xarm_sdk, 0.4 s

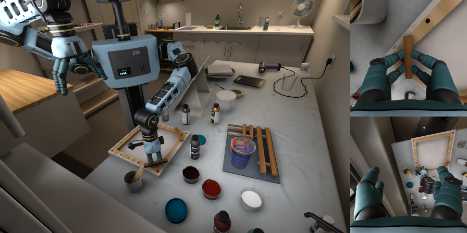R 443 -191 407, 0 0 -100, -50 87 0, 112, tips 19 -66 131, 19 66 131, -19 66 131, -19 -66 131. L 527 -23 36, 6 1 -100, -99 12 -6, 8, tips 19 11 129, 19 -13 131, -19 -13 130, -19 12 130. Base. Camera 1018 -87 602, -78 27 -57, 36 93 -6
right.set_servo_cartesian([442.7, -190.7, 407.1, -179.8, -0.2, -150.2])
right.set_gripper_position(850)
right.move_thumb(18.6, -65.9, 131.2)
right.move_index(18.6, 65.7, 131.2)
right.move_middle(-18.6, 65.7, 131.2)
right.move_ring(-18.6, -65.7, 131.2)
left.set_servo_cartesian([527.3, -23.0, 36.4, -176.8, 0.7, -96.9])
left.set_gripper_position(62)
left.move_thumb(18.8, 11.3, 128.9)
left.move_index(18.6, -13.0, 130.7)
left.move_middle(-18.6, -12.5, 130.5)
left.move_ring(-18.6, 12.1, 129.7)
base.move(0.0, 0.0, 0.0)

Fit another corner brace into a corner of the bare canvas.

right.set_servo_cartesian([441.4, -190.9, 407.8, -179.7, -0.1, -150.2])
left.set_servo_cartesian([527.0, -23.4, 42.9, -176.7, 0.9, -96.8])
left.set_gripper_position(0)
left.move_thumb(18.8, -22.7, 104.9)
left.move_index(18.6, 35.2, 83.6)
left.move_middle(-18.6, 34.6, 83.5)
left.move_ring(-18.6, -33.9, 84.8)
